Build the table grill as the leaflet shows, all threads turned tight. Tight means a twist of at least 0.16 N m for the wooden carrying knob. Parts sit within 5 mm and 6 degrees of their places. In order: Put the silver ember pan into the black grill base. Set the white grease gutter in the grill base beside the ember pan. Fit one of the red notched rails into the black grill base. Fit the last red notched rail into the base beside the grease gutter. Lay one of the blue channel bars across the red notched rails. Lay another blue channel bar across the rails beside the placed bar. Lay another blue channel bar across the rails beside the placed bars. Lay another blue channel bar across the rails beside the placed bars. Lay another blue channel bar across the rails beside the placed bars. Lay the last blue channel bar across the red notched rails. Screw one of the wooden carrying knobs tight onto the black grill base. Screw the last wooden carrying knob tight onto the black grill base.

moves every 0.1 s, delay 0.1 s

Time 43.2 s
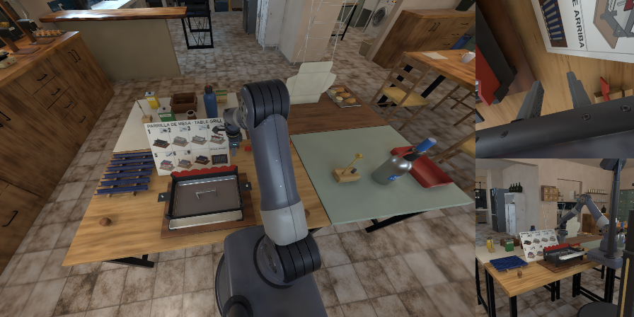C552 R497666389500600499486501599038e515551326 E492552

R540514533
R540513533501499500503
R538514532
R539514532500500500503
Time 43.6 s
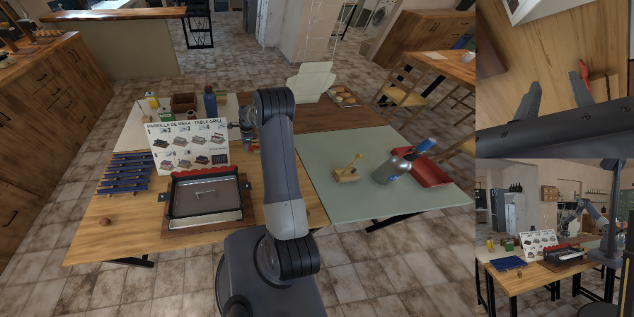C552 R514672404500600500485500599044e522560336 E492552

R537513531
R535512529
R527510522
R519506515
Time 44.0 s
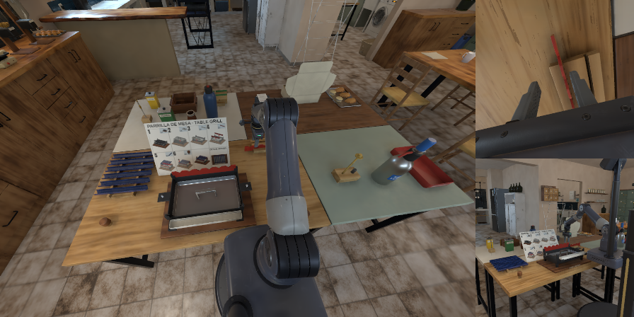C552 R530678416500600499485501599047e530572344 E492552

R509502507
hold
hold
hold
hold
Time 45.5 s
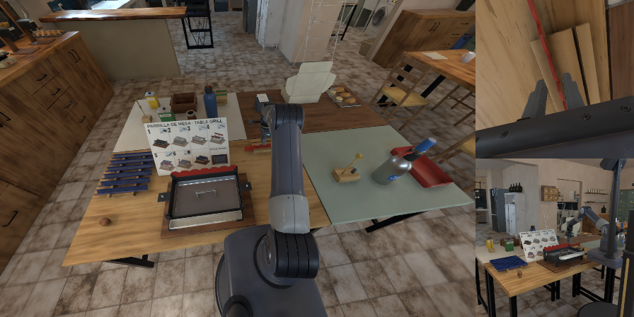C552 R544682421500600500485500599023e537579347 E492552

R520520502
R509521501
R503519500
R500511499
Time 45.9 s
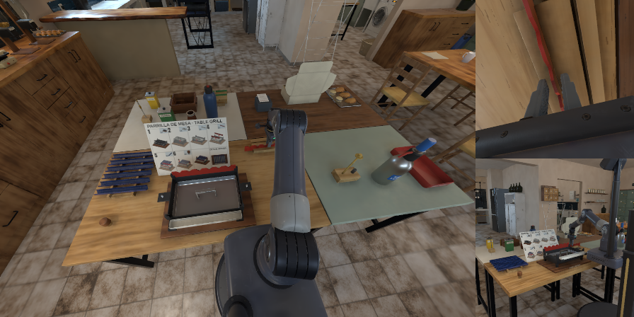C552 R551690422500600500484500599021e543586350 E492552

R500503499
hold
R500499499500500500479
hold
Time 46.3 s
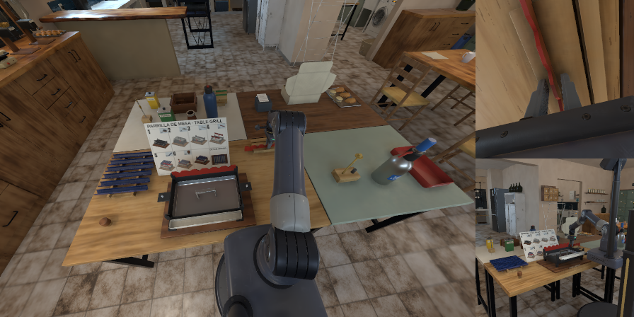C552 R551692422500600500484500599021e543588350 E492552

hold
hold
hold
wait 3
R500489499
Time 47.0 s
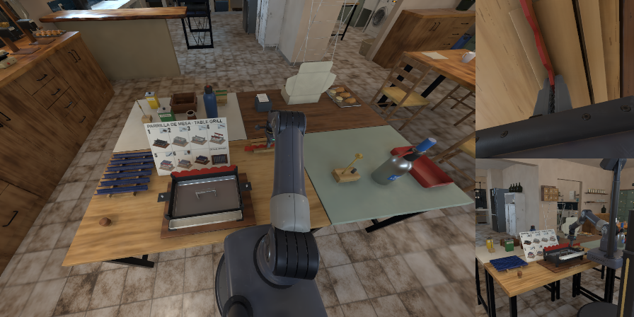C552 R551692422500600500484500599005e543588350 E492552

R499477498
R496465491
R491459481
R484463469
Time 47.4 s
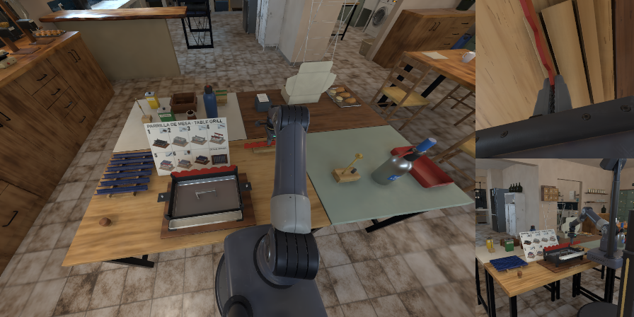C552 R550682419500600500484500599005e542581348 E492552

R479470459
R477475455
R477475454499501500500
R476475453
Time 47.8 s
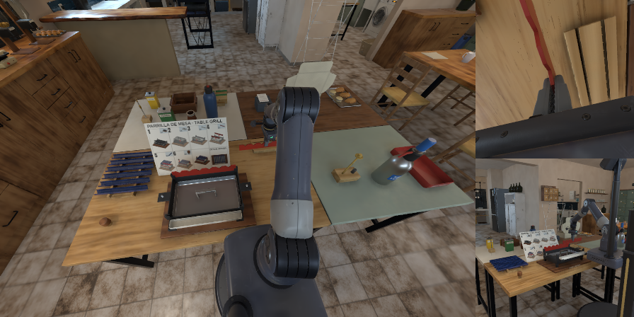C552 R541669403500600501485499599005e538561337 E492552

R476474453
R476474453
R477475454
R477477454
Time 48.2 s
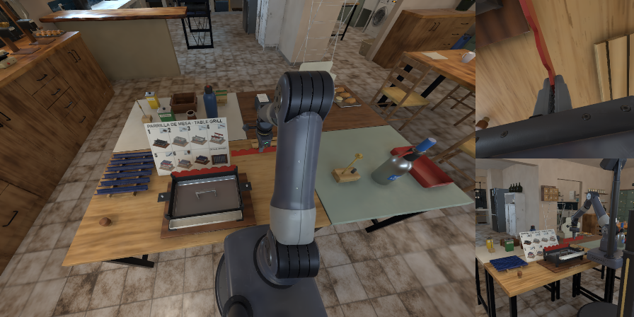C552 R530658383500600500485500599005e532545321 E492552

R476480454
R475487452
R474494450
R475499451500501500500
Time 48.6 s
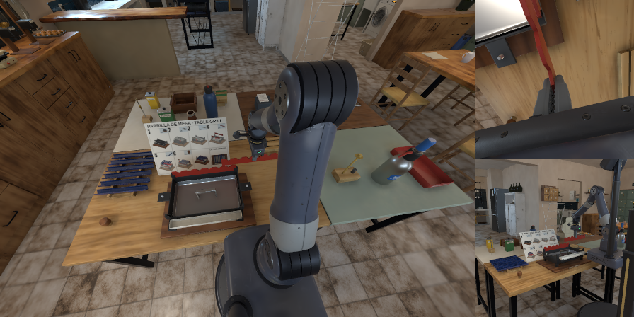C552 R519651363500600500485500599005e528534304 E492552

R474500449
R474500449
R474500449
R475500451499500501500
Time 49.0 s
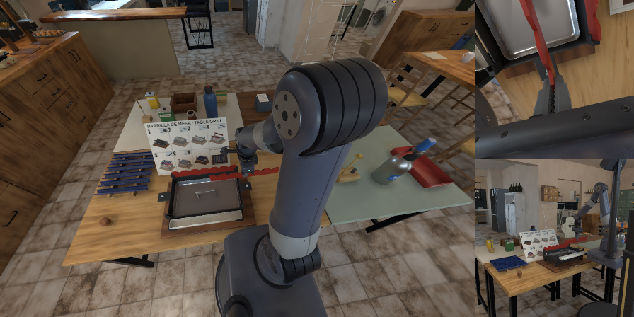C552 R508652341501600501486499599005e526529290 E492552

R475500451
R475500452
R477500455
R482499465
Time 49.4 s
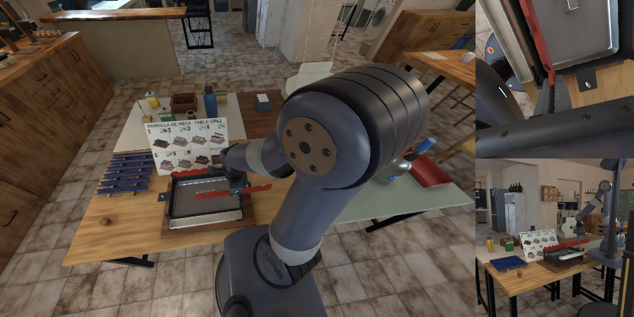C552 R497652321501600501486499599005e525526278 E492552

R488499477
R494499488
hold
hold
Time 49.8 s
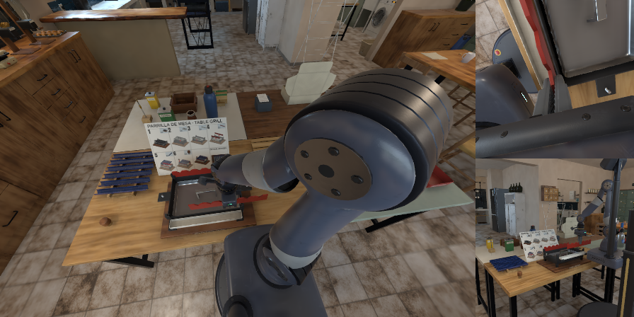C552 R492652312500600500486500599005e526525273 E492552

R500500501
R499500501
R492500500
R482501498500500501500
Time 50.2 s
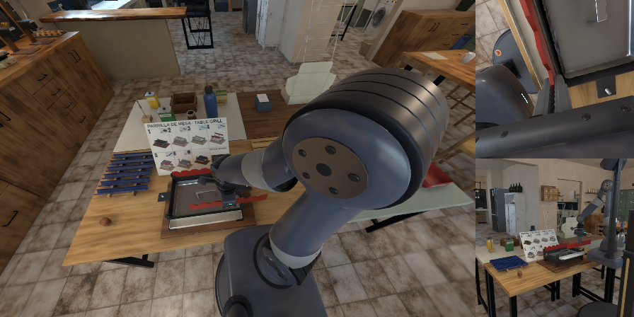C552 R491652312500600500486500599005e526525274 E492552

R470502497500500502500
R462503496
R458503496499500502500
R461504497
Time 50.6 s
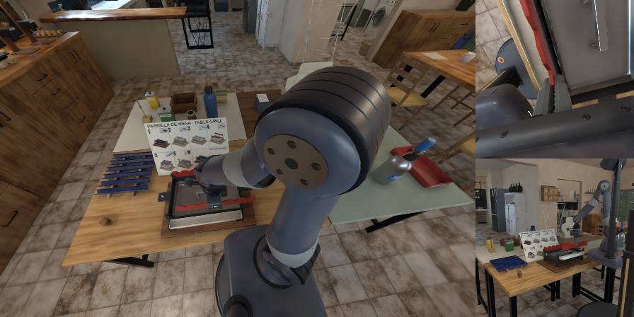C552 R477653311499600500486499599005e519527277 E492552

R471506498500500502500
R482509498
R492511499
R498511500
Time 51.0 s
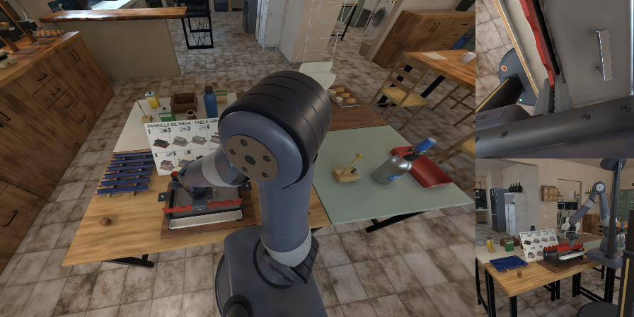C552 R466657310497600500486499599005e510529281 E492552

R501507500
hold
R503500500500500501500
R505500500
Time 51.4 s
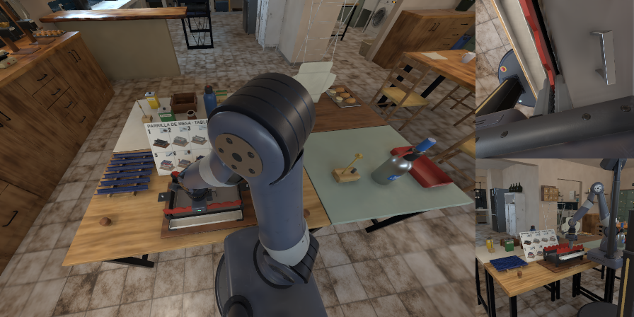C552 R466660310497600500486499599005e507531283 E492552

R504502500500500499500
R501504500500500497500
R500504497
R501502495
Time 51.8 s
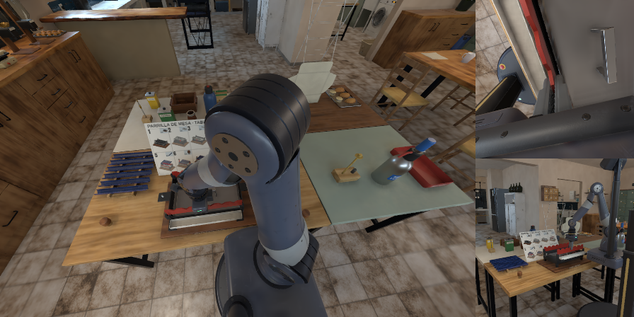C552 R467661310500600500486500599005e506531283 E492552

R501502495
R501503497
R501505499
R501504499
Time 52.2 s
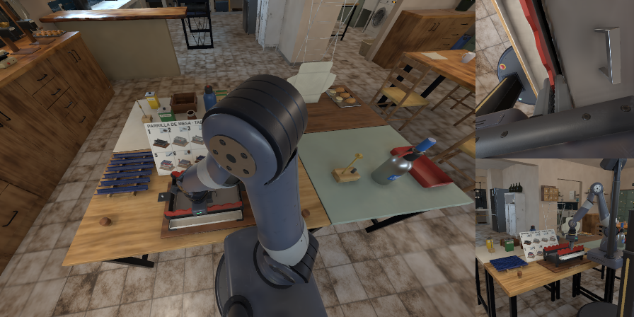C552 R467662309500600500486500599005e505531283 E492552

R501505500
R501506501
R501507502
R500506502
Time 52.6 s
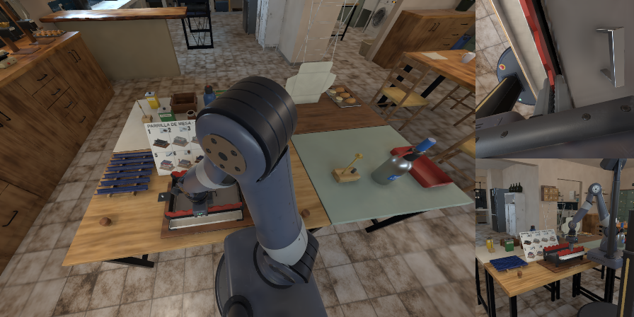C552 R467665309500600500486500599005e503532285 E492552

R500505501
R500504501
R501503501
hold
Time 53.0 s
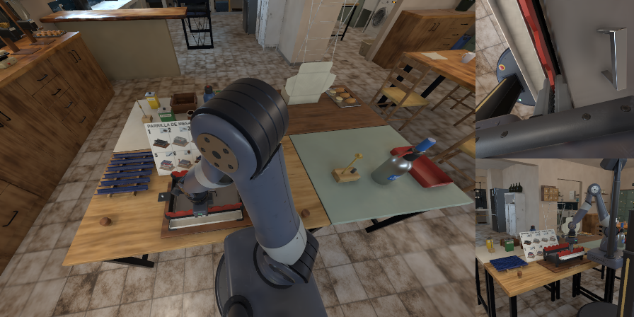C552 R466666309500600500486500599005e501533286 E492552

hold
R501501501
R501500501501500500513
hold
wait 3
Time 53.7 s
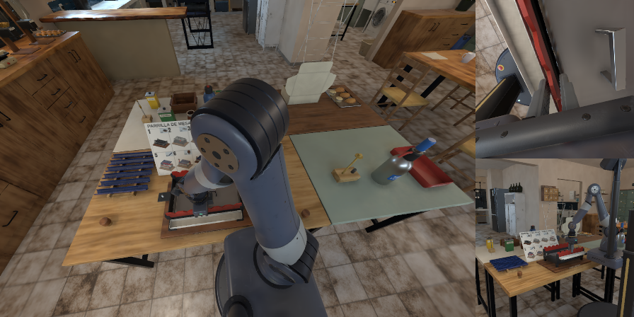C552 R466666309500600501486499599018e501533286 E492552

hold
hold
hold
R502500500
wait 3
R501489500
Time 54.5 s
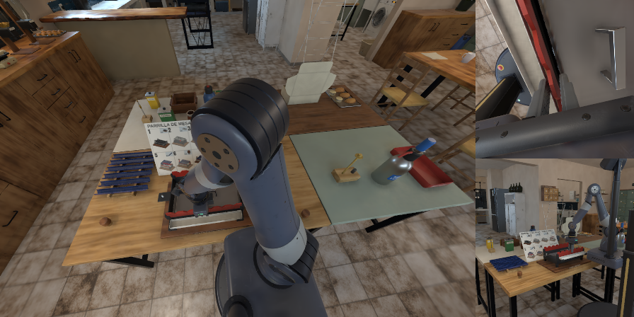C552 R467666309500600501486499599018e501533286 E492552

R501479500
R502475500
R502479500
R501487500
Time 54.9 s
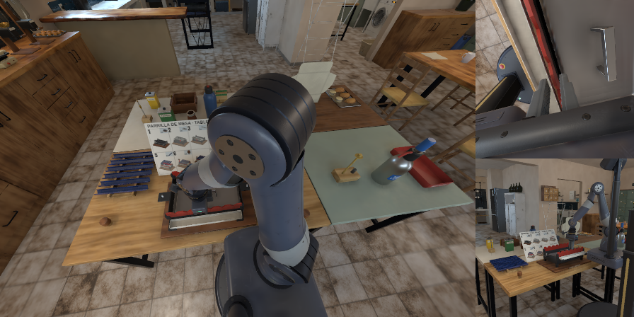C552 R467658309500600501486499599018e507531282 E492552

hold
hold
hold
B500502501
B500508500
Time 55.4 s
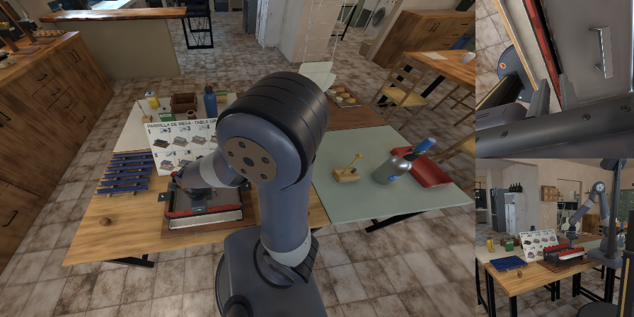C552 R467656309500600501486499599018e510530281 E492552

B501517500
B501527500
B502536500
B502544499
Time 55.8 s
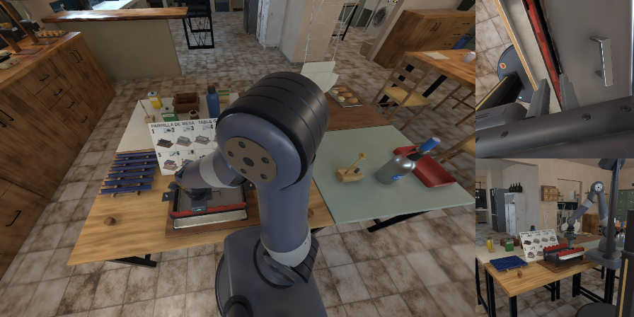C552 R467656309500600501486499599018e509530281 E492552

B502551499
B502557499
B503561499
B504564499
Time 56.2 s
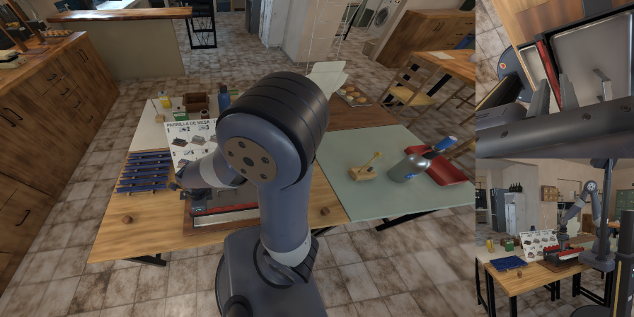C552 R467656309500600501486499599018e509530281 E492552

B503567500
B503570500
B503569499
B504570499
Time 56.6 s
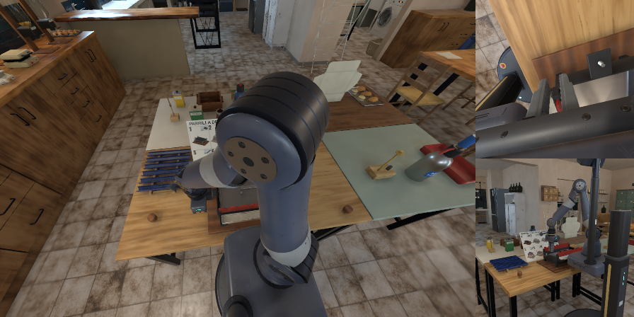C552 R467656309500600501486499599018e510530281 E492552

B503566499
B503563499
B503558499
B502551500
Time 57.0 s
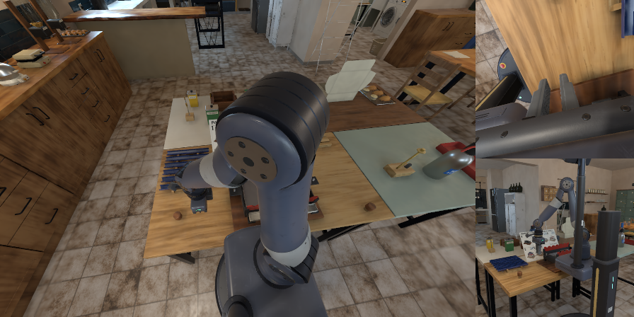C552 R467656309500600501486499599018e510530281 E492552

B502545500
B502538500
B502530499
B501521499
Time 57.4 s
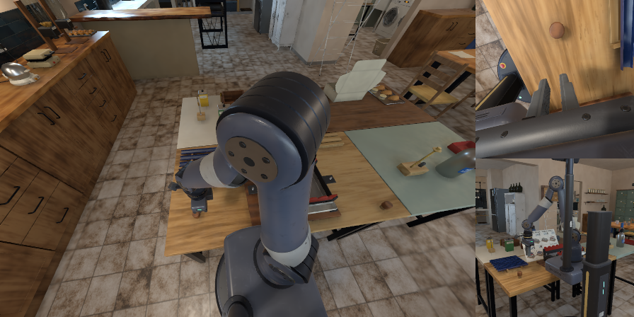C552 R467656309500600501486499599018e510529281 E492552

B500512500
hold
hold
hold
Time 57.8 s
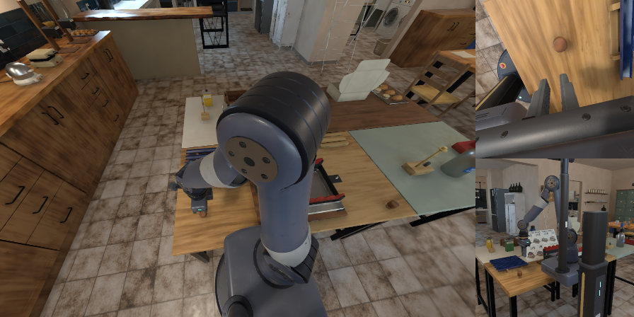C552 R467656309500600501486499599018e510529281 E492552

hold
R496505508500500500503
R493510518500500500509
R488517529
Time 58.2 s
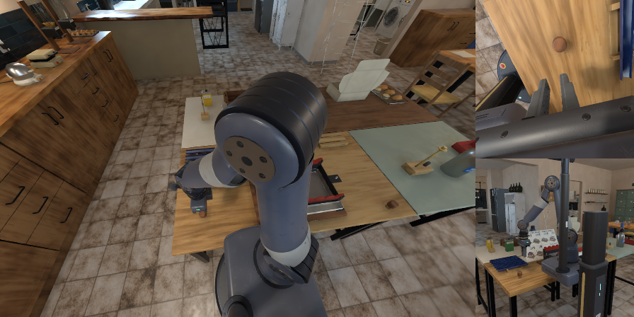C552 R466657311500600501486499599021e508530282 E492552

R483522537500501500506
R480526541
R480526542500501500505
R481526543
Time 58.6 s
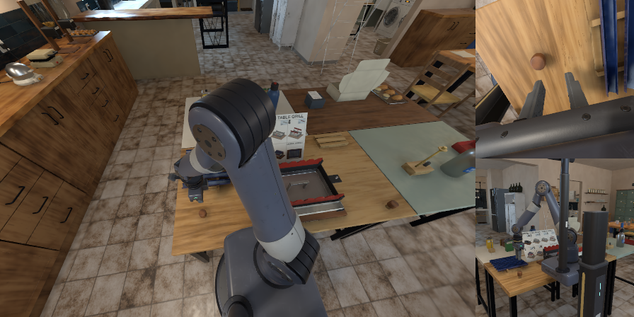C552 R459666326500600500487500599033e497538294 E492552

R481526543500501501506
R481525542
R482523539
R486518530
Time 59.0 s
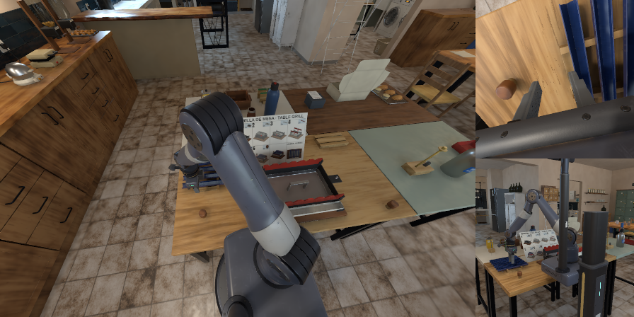C552 R451678344500600499488501599044e488551309 E492552

R491512520
R496505510
R499501503501500500503
hold
